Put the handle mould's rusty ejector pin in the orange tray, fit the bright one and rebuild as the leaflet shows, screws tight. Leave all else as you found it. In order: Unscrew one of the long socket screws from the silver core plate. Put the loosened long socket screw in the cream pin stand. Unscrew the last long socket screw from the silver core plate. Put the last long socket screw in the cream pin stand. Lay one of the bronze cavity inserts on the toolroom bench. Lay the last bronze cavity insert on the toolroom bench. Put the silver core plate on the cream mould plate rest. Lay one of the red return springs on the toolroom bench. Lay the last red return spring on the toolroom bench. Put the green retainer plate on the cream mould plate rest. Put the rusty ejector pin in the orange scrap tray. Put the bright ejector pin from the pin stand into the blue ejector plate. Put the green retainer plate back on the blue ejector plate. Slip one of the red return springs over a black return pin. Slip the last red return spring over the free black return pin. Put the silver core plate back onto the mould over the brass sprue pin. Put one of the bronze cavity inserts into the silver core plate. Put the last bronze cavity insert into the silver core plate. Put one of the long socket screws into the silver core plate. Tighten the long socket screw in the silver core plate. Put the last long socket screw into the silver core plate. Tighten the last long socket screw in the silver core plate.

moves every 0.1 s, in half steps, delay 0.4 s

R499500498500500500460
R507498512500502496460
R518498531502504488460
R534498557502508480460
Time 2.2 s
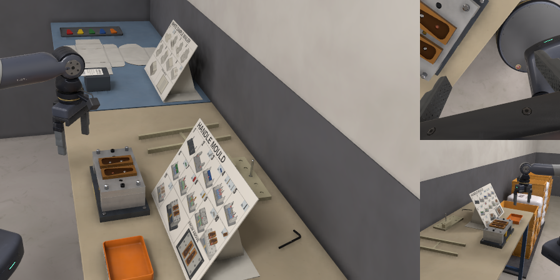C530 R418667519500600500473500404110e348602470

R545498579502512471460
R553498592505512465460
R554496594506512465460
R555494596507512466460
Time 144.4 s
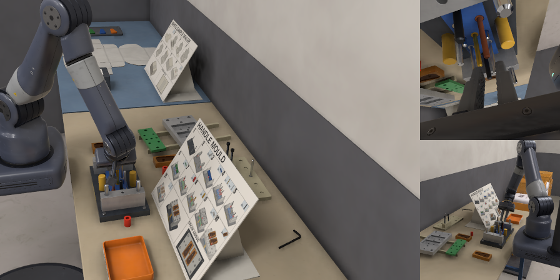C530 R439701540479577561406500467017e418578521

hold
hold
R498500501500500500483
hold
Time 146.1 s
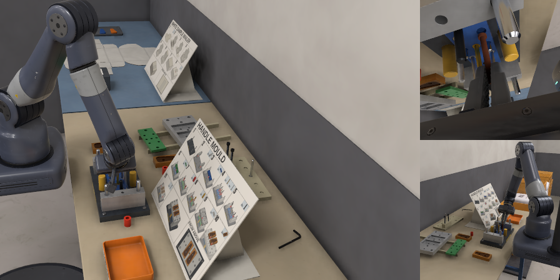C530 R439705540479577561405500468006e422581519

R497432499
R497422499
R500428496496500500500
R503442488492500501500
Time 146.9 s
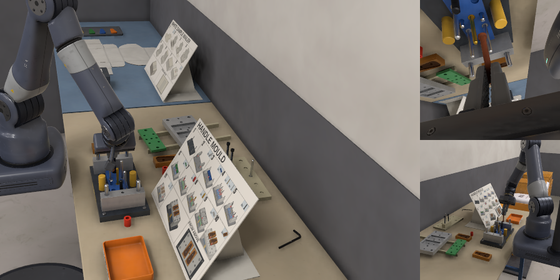C530 R439686539480578559405500468006e409572526

R518506442464506498500
R518508442464506498500
R520512441464506498500
R520520441463508496500
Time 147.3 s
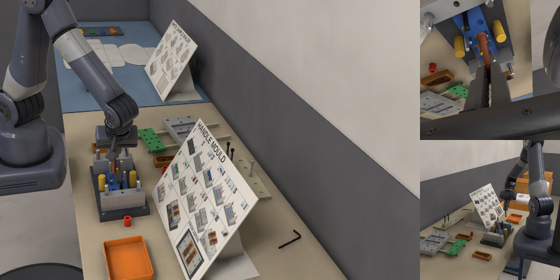C530 R443683529481588543404493472006e403568530

R518530442463508496500
R518536440463506496500
R519538439463506496500
R520538441465508494500
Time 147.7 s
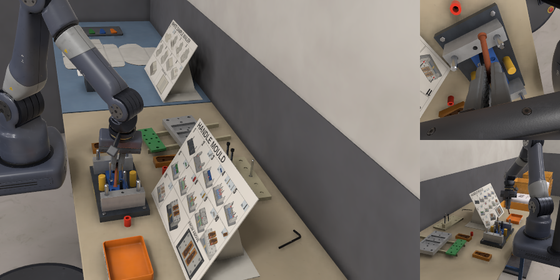C530 R448686515485598515403488481006e403568531

R518538442465508494500
R516538441463508494500
R518536440463506494500
R518536440464506492500
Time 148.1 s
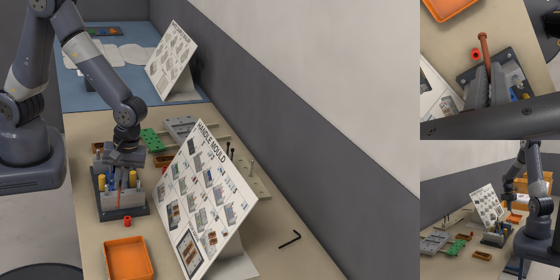C530 R452693503487599493402486489006e408570530

R518536442464506492500
R518534442464506492500
R518534442466506491500
R518534446467506490500
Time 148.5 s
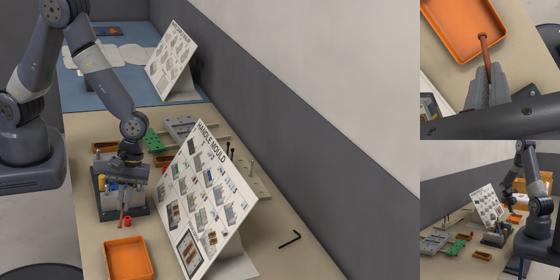C530 R456702490491594467401489498006e416575527

R513530459474504491500
R508524473482502495500
R501514487
hold
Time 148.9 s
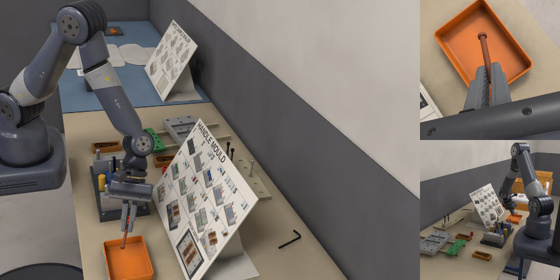C530 R460709477494583445400496504006e427583524

R498498501
hold
R498502501
R498518501498500501500
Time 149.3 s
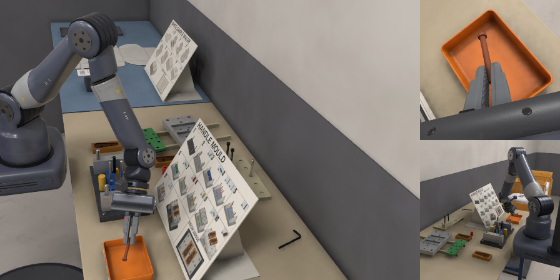C530 R462714472496577436400500506006e433590521

R500532500
R500540500
R500538500
R498528501
R498516501
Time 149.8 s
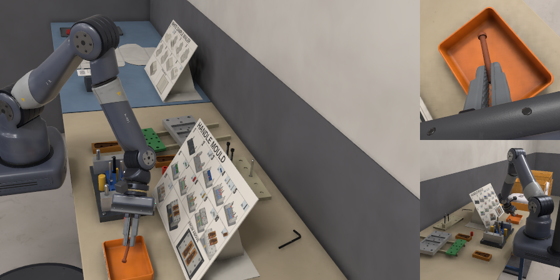C530 R462718472496577436400500506006e436593521

R498506501
hold
hold
hold
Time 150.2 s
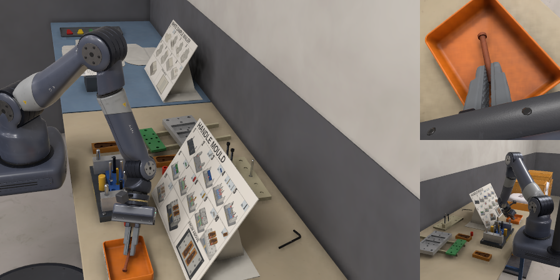C530 R462724472496577436400499506006e439598519

R500500500500500500516
hold
hold
hold
hold
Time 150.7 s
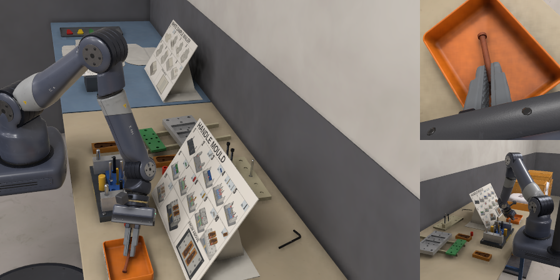C530 R462724472496577436400500506006e440598519

hold
R497486499
R497462499
R495436509502498499495
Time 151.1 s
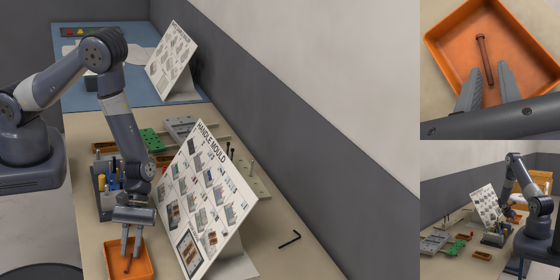C530 R462725472496577436400500506022e440598519

R488416523503494501500
R481410541505490502500
R472420562508484503500
R469434579508480503500
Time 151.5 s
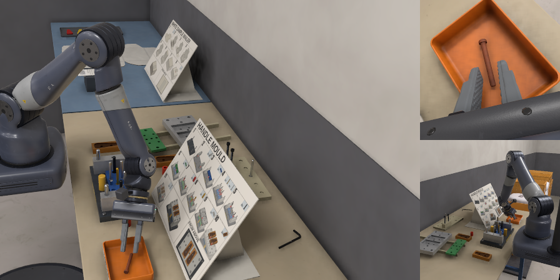C530 R462719472496577436400500506022e438595520

R469444590508478503500
R470458596509478505500
R469474600509478505500
R471486604508478503500
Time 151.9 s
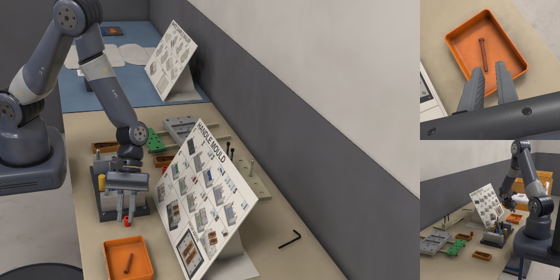C530 R457701483501579439400498496017e423579528

R472492606508478503500
R473498608506476504500
R473500608505476502500
R477500608507476501500
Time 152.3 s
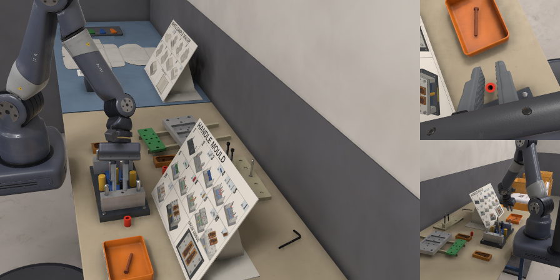C530 R451692505509583445402496479017e408569540

R484498609507476501500
R498498612505476502500
R511498611504474500500
R533498606504472500500
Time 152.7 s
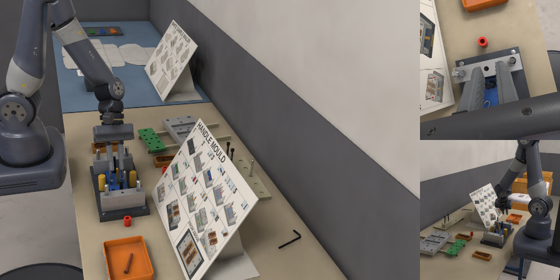C530 R445691528517585450408496461017e399565550

R552498600504472500500
R571500587504476498500
R586498574504478498500
R598498560502478499500
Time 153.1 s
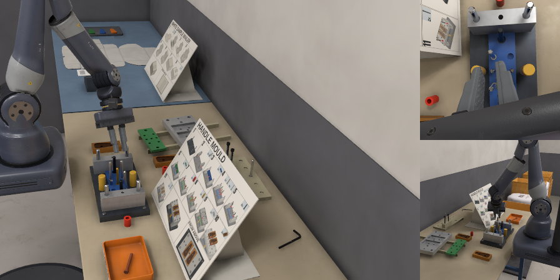C530 R445691553526586457417497444017e395565558

R605498546501482497500
R607498536501484497500
R606498533501484497500
R607498530501484497500
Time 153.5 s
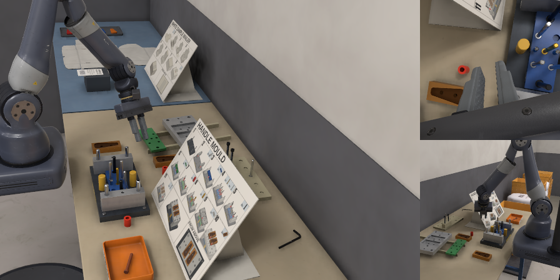C530 R461690571534587464429498430017e401568565

R608498527500484496500
R611500524500484496500
R610500518498486496500
R610502511498486496500
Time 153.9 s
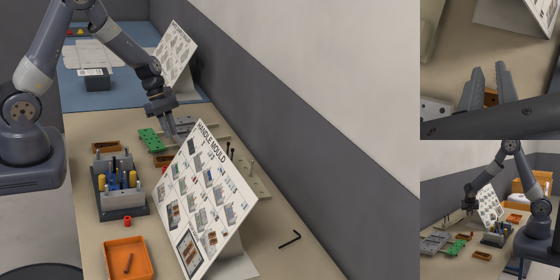C530 R485690579539587468438499422017e412574570

R610504507500484496500
R610508498500484496500
R613510488498486496500
R605522481498488496500
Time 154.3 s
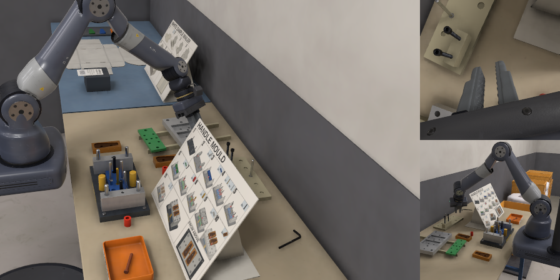C530 R509690585544586472447499415017e424582572

R592540475498490496500
R570548476500494496500
R545544483
R521530489
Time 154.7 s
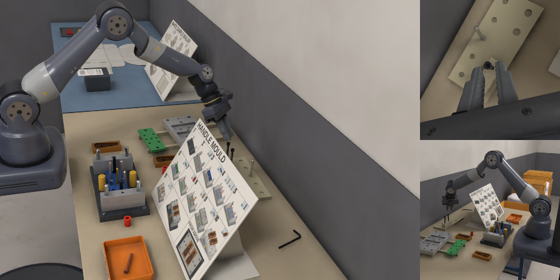C530 R533693584548584477457500410017e437594572

R506514493
hold
hold
hold
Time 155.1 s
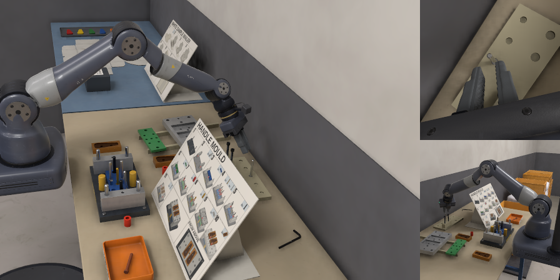C530 R547702580550584478460500408017e447608570

hold
R499498498
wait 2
R508512494498498501500
R518526490
R521536489
R519536489
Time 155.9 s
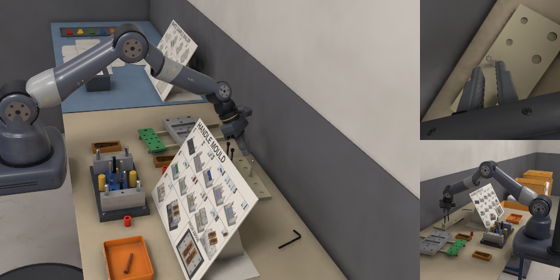C530 R547703580551583478460500408017e448609570

R514526492
R509514496
hold
R499500498
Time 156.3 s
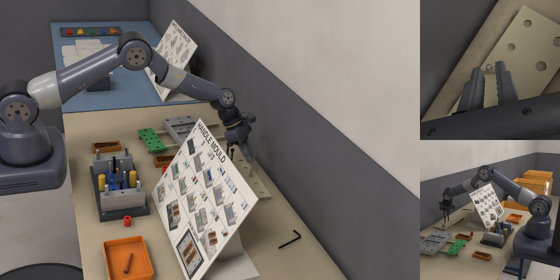C530 R551710578550584478461499408017e451615570

R499498498500500500483
hold
hold
hold
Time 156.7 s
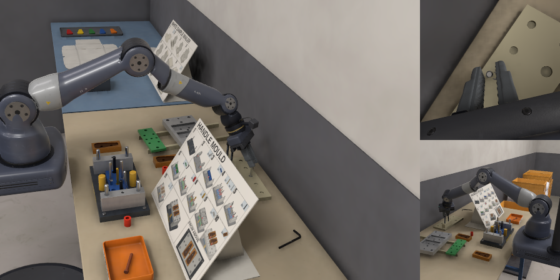C530 R553713577550584478461499408017e453620570

hold
R497492499
R497486499
R499484498
R499488498
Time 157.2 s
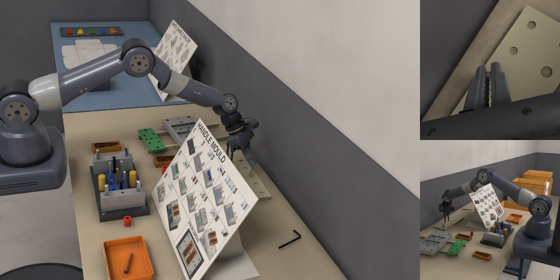C530 R553713577550584478461499408006e453620569

hold
R497496499
hold
hold
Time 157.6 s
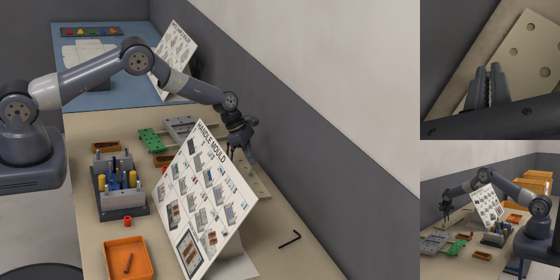C530 R553710577550584478461499408006e453618569

R497474499
R497448499
R497424499
R497416499
R492414501
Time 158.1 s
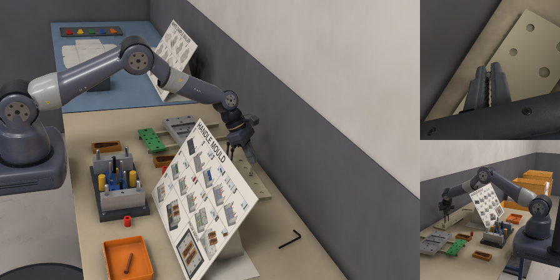C530 R553710577550584478461499408006e453618569

R480424504
R448448516
R417476530
R399490533500504500500
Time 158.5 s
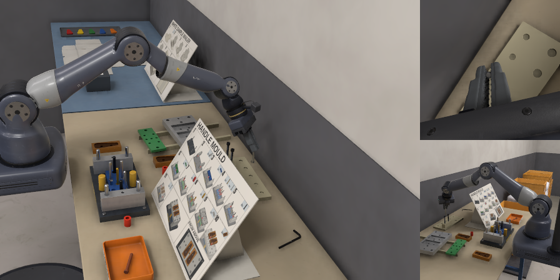C530 R553695577550584478461499408006e449610568

R394498526501506502500
R390500517503508503500
R388500507503512503500
R386500499502516504500
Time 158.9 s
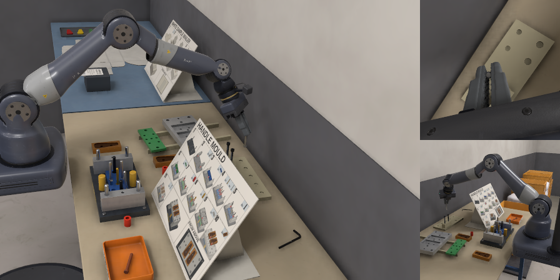C530 R542684581551583478461500408006e440597569

R388500492502520506500
R387500481504522505500
R386500473504526505500
R388502468502528504500
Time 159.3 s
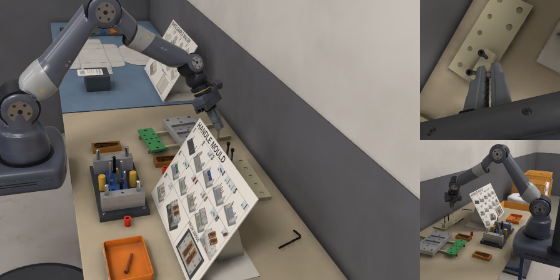C530 R519684585548584476455501411006e427584571

R391502465502530504500
R393500459502530504500
R394498457502532504500
R398500451499534503500
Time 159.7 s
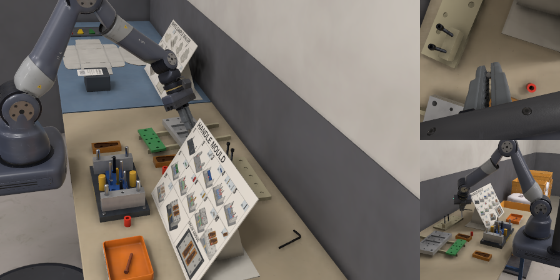C530 R494684582542586471441501419006e414575569

R404500444499534503500
R416498438499534503500
R427496432498536501500
R438498427496534500500
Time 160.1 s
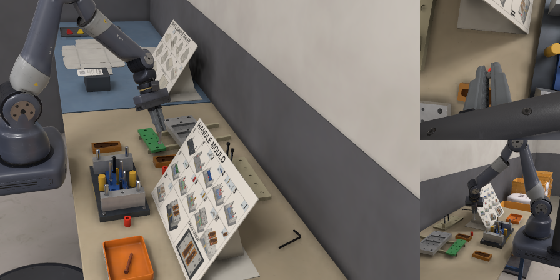C530 R471684574533587464425501434006e403569565

R447498423495534498500
R459496420495534498500
R465500419493532499500
R473518433493526499500
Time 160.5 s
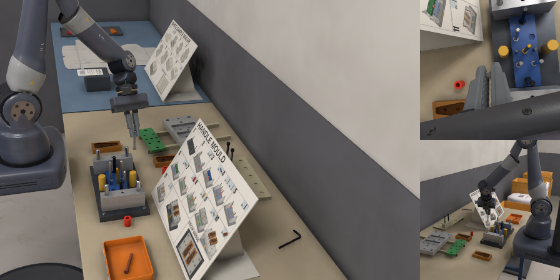C530 R452684561522587456411500455006e394565560

R484538457495516498500
R493568479497508499500
R499586494
R502576499
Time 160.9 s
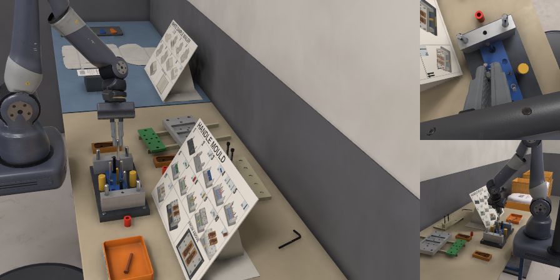C530 R442683543511585448402500479006e391564555

R500552500
R498526501
hold
hold
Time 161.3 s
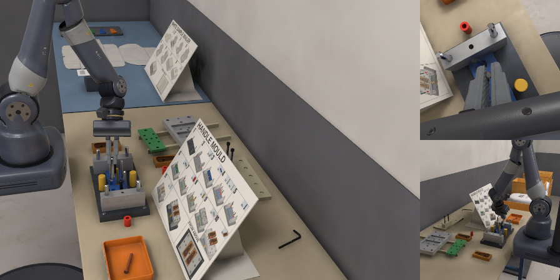C530 R440697538507584446401500487006e406569559

hold
R499506498
R499514498
R500518500
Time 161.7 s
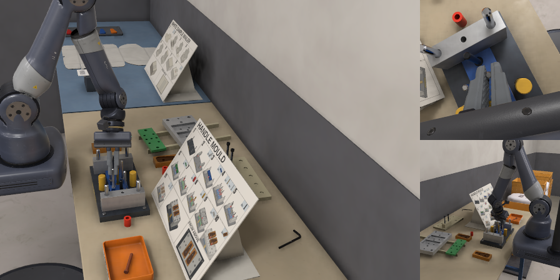C530 R440705538508584446401500487006e414573562

R500514500
R500508500
hold
hold
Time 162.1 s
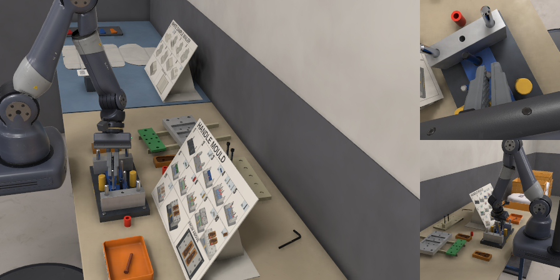C530 R440706538507584446401500487006e416574562

hold
hold
hold
hold
hold
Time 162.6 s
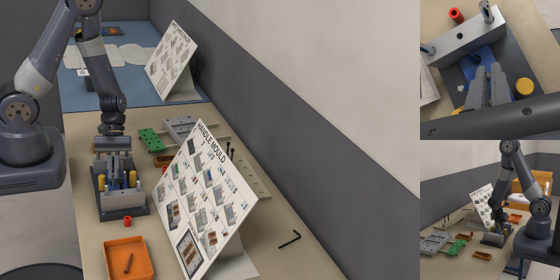C530 R440708538507584446401500487006e418576563

R500502500500500500514
R500502500500500500511
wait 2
R499486498
R499464498
R498448501
R501444506
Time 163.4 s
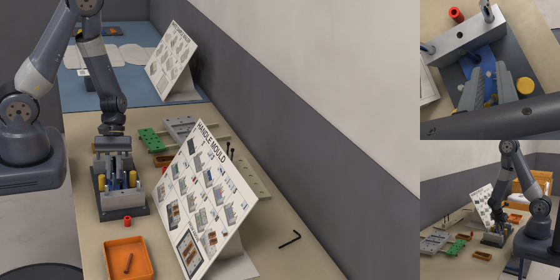C530 R440708538507584446401500487017e419576563

R507454527505496502540
R516472563513492505540
R526486589518492507540
R529496601519490509540
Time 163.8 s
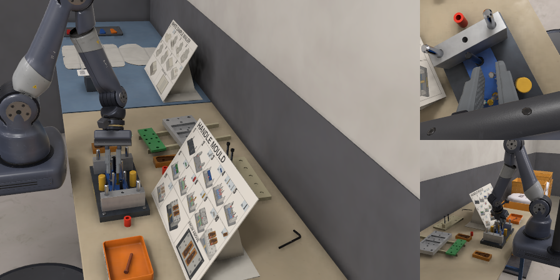C530 R440702538508584446401500487017e411572561

R530502605521490508532
R531504606523490508500
R528504605523490508500
R528504605523488508500
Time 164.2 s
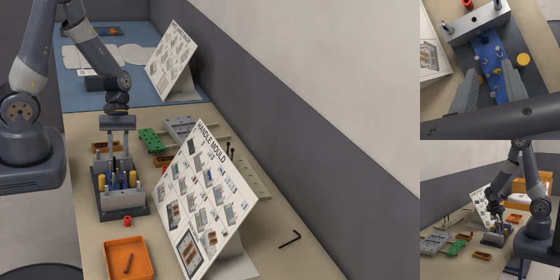C530 R443695551507588453402499482036e403568561

R530510605522488506500
R529520601522490506500
R527532597520490506500
R528542595519490505500
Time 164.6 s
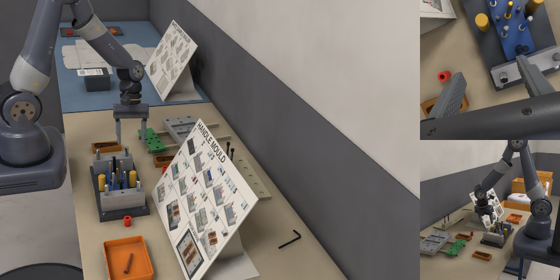C530 R450695574505595468403496474068e405570567

R527548593520490502500
R526550591520490502500
R523544577519492503500
R515532555513494501500
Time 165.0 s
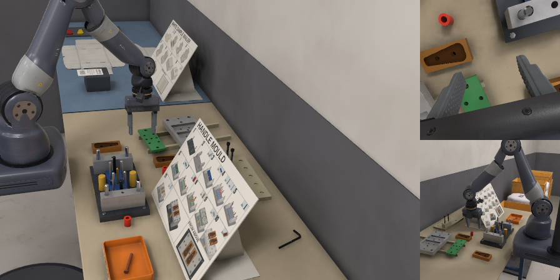C530 R456699596502599483406496466068e411575575

R509518531509496500500
R503508512
hold
hold
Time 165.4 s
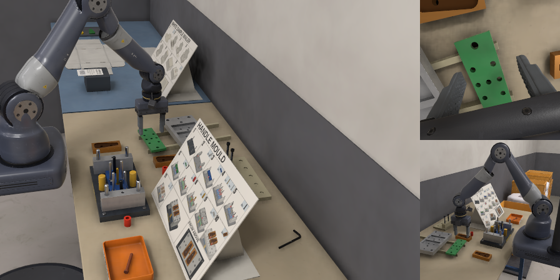C530 R461709616500600496409499459068e419584584

R498498496
hold
hold
R498498496
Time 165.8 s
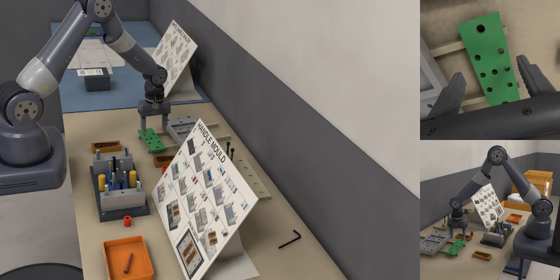C530 R462712621500600500410500457068e421587586

hold
R498498496
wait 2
R501514497
R501532497
R500544500
R500546500
R499534498
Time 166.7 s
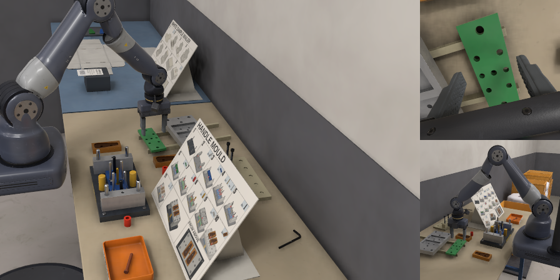C530 R462712620500600500410500457068e421587586

R498518496
R499506498
hold
hold
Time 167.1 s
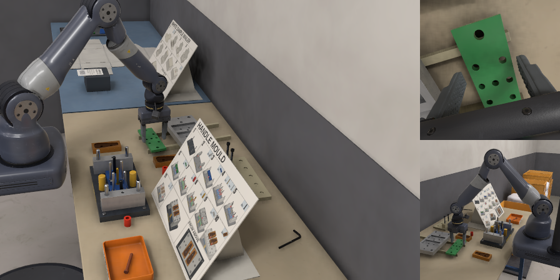C530 R462721620500600500410500457068e425592589

R498498496500500500460
R498498496500500500460
R499498498500500500460
R499498498500500500460
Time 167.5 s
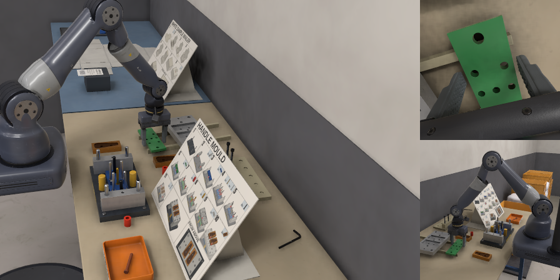C530 R462723620500600500410500457068e426594590

R499498498500500500490
R499492498500500500490
R499486498500500500490
R499484498
R497486499
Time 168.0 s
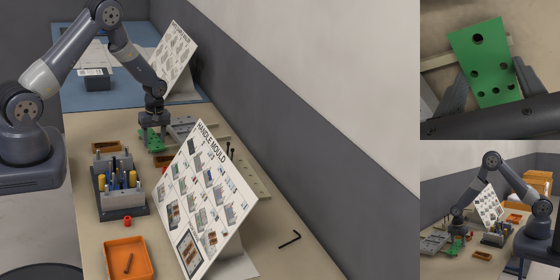C530 R462723620500600500410500457058e426593590

R497490499
R499494498
hold
hold
